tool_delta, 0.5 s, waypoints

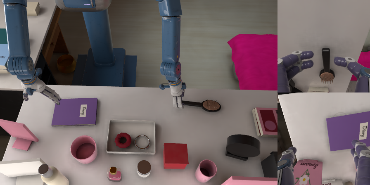R -445 907 570, -1 100 0, 100 1 -7, 126, tips 0 -75 146, 12 74 147, -12 74 147. L 208 1003 618, 33 94 -11, 25 3 97, 42, tips 0 30 129, 12 -29 131, -12 -29 131. Camera 1034, -1 83 55, 100 1 0

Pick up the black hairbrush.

Ri500500500m500500500 L481505518496500489499t500500500i500500500m500500499
